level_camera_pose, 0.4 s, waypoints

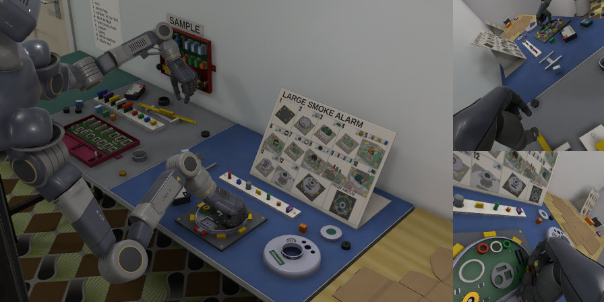R 3 1049 1292, 4 100 0, 100 -4 -6, 4, tips 18 33 106, 19 61 108, 6 43 66, -10 40 59, -21 40 53. L -162 955 1879, 0 100 0, -70 0 72, 12, tips 15 -28 124, 15 -65 125, 7 -44 74, -10 -40 66, -21 -39 59. Base. Camera 1070, 0 53 85, 100 1 0
R501762573504600500600496494004t500500500i500500500m500500500r500500500l500500500 L460739720500600500430500572012t500500500i500500500m500500500r500500500l500500500 B500500500

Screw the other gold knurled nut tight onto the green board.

R501762573504600499600496492009t499496501i502503500m500500502r501500501l500500501 Li499500500m500500499
